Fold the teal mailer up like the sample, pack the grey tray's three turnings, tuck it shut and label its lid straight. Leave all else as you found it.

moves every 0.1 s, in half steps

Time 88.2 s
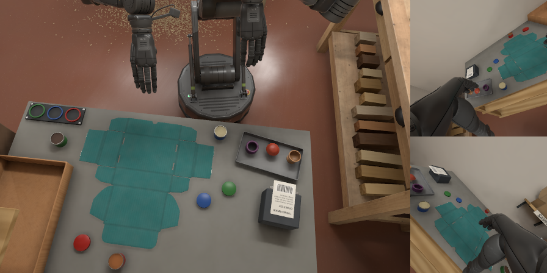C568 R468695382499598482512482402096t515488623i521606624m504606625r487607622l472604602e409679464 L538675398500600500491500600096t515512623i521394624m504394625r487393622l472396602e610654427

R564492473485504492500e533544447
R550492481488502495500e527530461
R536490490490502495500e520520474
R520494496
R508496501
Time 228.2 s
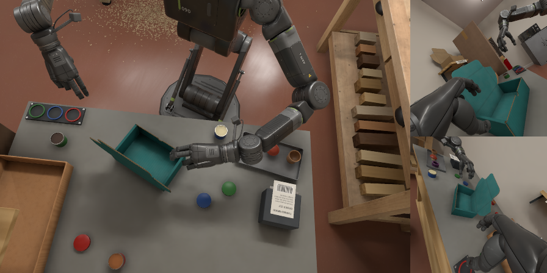C568 R406699379500600499549500413069t515507624i523592626m506591625r490540566l479539560e378676470 L495720323439579498578561515066t515493624i523412626m506413625r490460566l479461560e603702374

R492490509t500516500i500489500m500488500 L600514532515460463500
R497496503i500488500m500488500 L599516531515462463500
Rt500509500i500488500m500488500 L599516531515464466500
Rt500501500i500488500m500488500 L597516529514466467500
Rt500502500i500488500m500495500 L600516529512470471500
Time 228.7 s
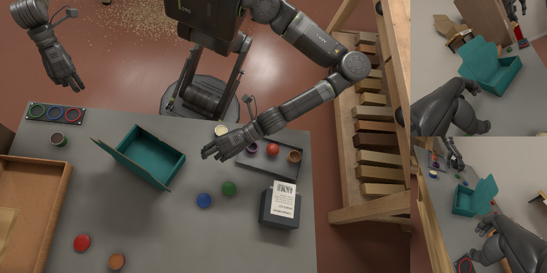C568 R405698380500600500549500413035t515523625i523575626m506572626r490540566l479539560e378676471 L521725330467594493582532547066t515493624i523412626m506413625r490460566l479461560e623678384

Rt500503500i500495500m500496500 L600518529510472472500
Rt500499500m500499500 L602520528512474474500
Rt501504499i500498499m500496499r500500499l500500499 L599520528512474474500
Rt500502500i500498500m500499500r500499500l500499500 L596518528510476475500
Rt500504499m500498499r500500499 L588516524509478476500
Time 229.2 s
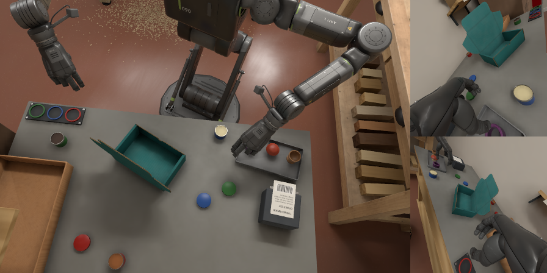C568 R405698380500600500549500413026t515526624i523568625m506567625r490540566l479539559e378676471 L547730338490599497574509567066t515493624i523412626m506413625r490460566l479461560e632662397

Rt500507499i500497500m500497499r500500498l500500498 L568512520507482481500
Rt500499500i500499500m500501500r500501500l501500500 L545508512505488488500
Rr500500501 L521502506
Rt500496501i500501500
hold
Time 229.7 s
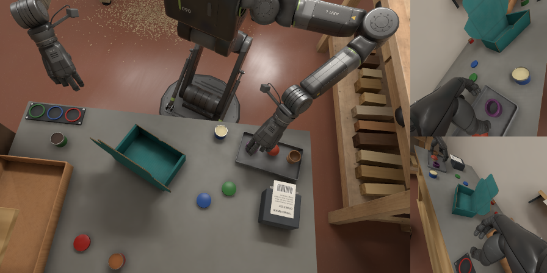C568 R405698380500600500549500413025t515527624i523566625m506567625r490540566l479539559e378676471 L558732341500600500568500574066t515493624i523412626m506413625r490460566l479461560e633655402

hold
hold
hold
R499500498 L497500500
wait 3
L498512501
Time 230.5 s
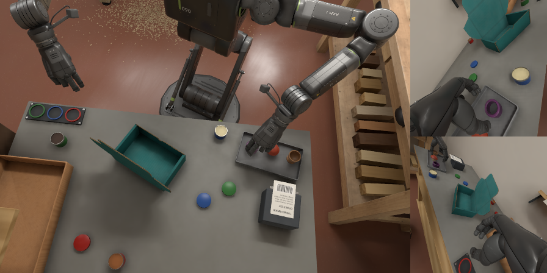C568 R405698379500600500549500413026t515526624i523567625m506568625r490540566l479539560e378676471 L558732340500600500568500574066t515493624i523412626m506413625r490460566l479461560e633656401

R498498501 L497526503
L497544503
L497552503
L498550501
L498540501
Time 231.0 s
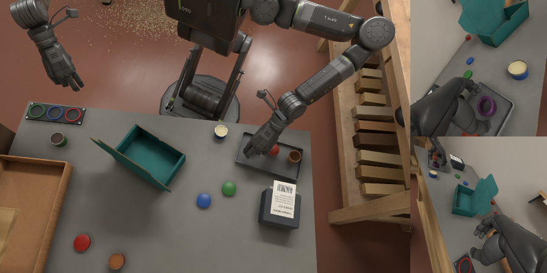C568 R405698379500600500549500413026t515526624i523567625m506568625r490540566l479539560e378676471 L557743341500600500568500574066t515493624i523412626m506413625r490460566l479461560e632660398

L498524501
L498512501
L500504500
hold
hold
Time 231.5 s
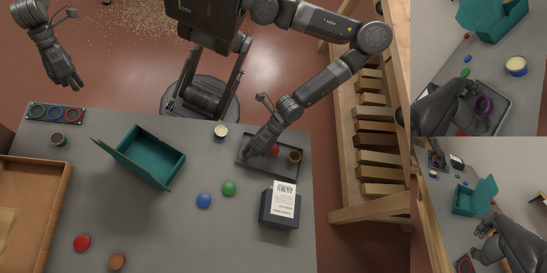C568 R405698379500600500549500413026t515526624i523567625m506568625r490540566l479539560e378676471 L557746341500600500568500574066t515493624i523412626m506413625r490460566l479461560e632662397

Lt500497500i500502500m500503500
Lt500495500i500504500m500505500
Lm500505500
Lt500496500i500504500m500505500
Lt500496500i500504500m500505500
Lt500496500i500504500m500505500
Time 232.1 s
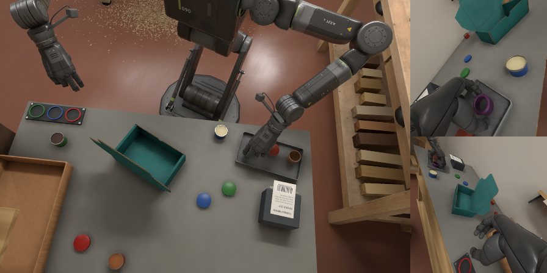C568 R405698379500600500549500413026t515526624i523567625m506568625r490540566l479539560e378676471 L557746341500600500568500574054t515488624i523418626m506420625r490460566l479461560e632662397

Lt500496500i501505500m500505500
Lt500496500i501505500m500505500
Lt500496500i500505500m500505500
Lt500496500i500506500m500505500
Lt500501500i500501500m500505500
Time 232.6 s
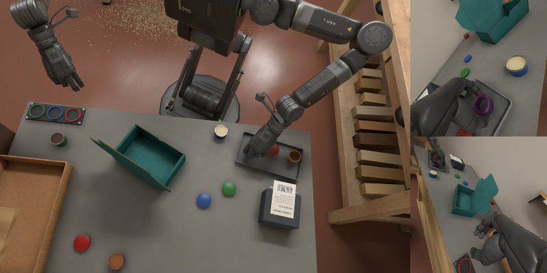C568 R405698379500600500549500413026t515526624i523567625m506568625r490540566l479539560e378676471 L557746341500600500568500574042t515483625i524424626m506427625r490460566l479461560e632662397

Lt500498500i500501500m500501500
Lt501491499i499503499m500501499r500500499l500500499
Lt501485498i499507499m500503499r500500497l500500497
Lt501485497m500505498l501500497
Lt501485497i499510498m500507498r500500497
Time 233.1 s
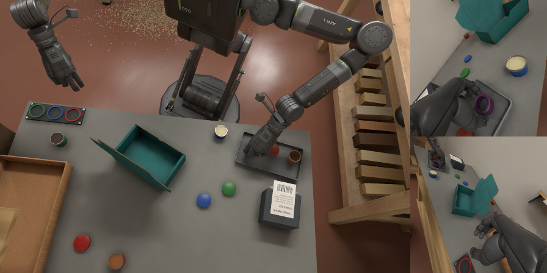C568 R405698379500600500549500413026t515526624i523567625m506568625r490540566l479539560e378676471 L557746341500600500568500574039t515481624i524424626m506428625r490460564l479461557e632662397

Li499511498r500500497l501499498
Ll501500498
Lr500500497l500500498
Lm500505499r500500497l500500498
L498492501
L498480501r500499497l500499498
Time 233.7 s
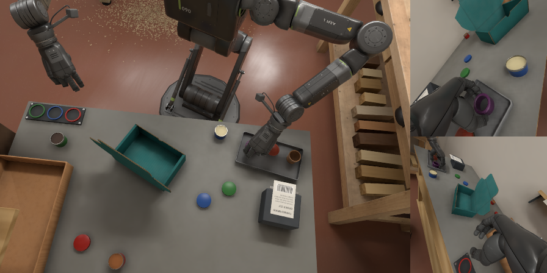C568 R405698379500600500549500413026t515526624i523567625m506568625r490540566l479539560e378676471 L557746341500600500568500574038t515481624i524425625m506430625r490460559l479460554e632662397

L493462498
L483444493
L463432485500498500500r500499499l500499499
L442430476500496500500
L421438468500496500500
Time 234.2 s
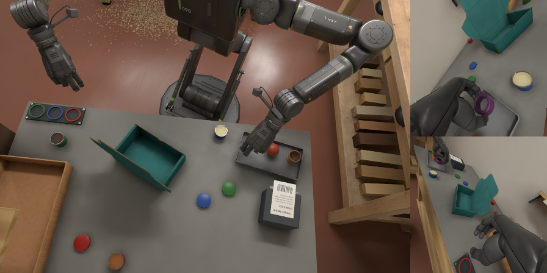C568 R405698380500600500549500413026t515526624i523567625m506568625r490540566l479539560e378676471 L551733338500600500567500575038t515481624i524425625m506430625r490459557l478459552e631663395

L412454463500496500500r499499499
L404472459500494500500
L399488458500494500500e422584414
L397496458499494498500
L397498458499494498500
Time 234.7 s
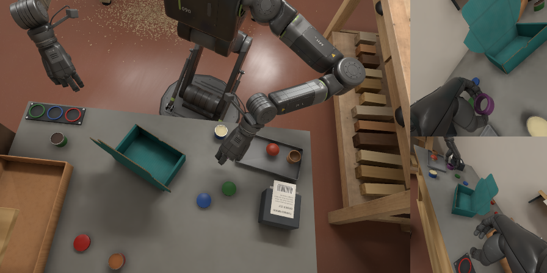C568 R405698379500600500549500413026t515526624i523567625m506568625r490540566l479539560e378676471 L527727328500600501563500577038t515481624i524425625m506430625r490458556l478458551e616683376

L395498459500494500500
L397498458498494501500
L397498458498494501500
L399498461497494500500
L398498472497494500500
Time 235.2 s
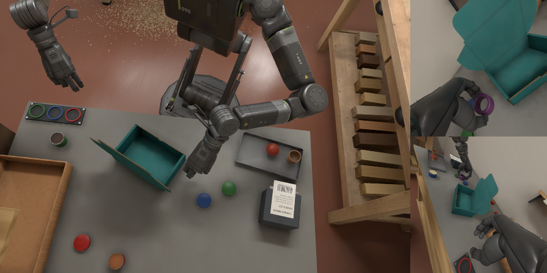C568 R404698379500600500549500413026t515526624i523567625m506568625r490540566l479539560e378676471 L501727317500600501559499581038t515481624i524425625m506430625r490458556l478458551e589694361

R501498502 L399498487498494501500
L401500512e407506478
L405500538498496501500e416504486
L406500553
L405502559500498500500
